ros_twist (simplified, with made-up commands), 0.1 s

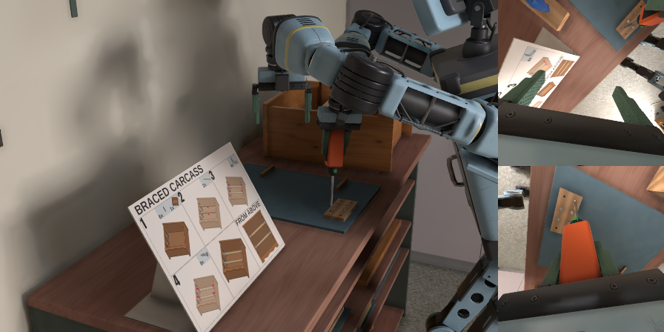R 408 -68 192, 12 -11 -99, 95 31 8, 42. L 524 117 335, -1 0 -100, -98 -19 1, 110. Base. Camera 318 1486 750, 19 -91 -36, -98 -20 -2

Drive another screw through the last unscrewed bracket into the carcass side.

right_twist: {linear: {x: -0.003, y: -0.012, z: -0.023}, angular: {x: 0.07, y: -0.01, z: 0.00}}
right_gripper: {position: 0.032}
left_twist: {linear: {x: 0.000, y: 0.000, z: 0.000}, angular: {x: 0.00, y: 0.00, z: 0.00}}
left_gripper: {position: 0.110}
cmd_vel: {linear: {x: 0.000, y: 0.000}, angular: {z: 0.00}}
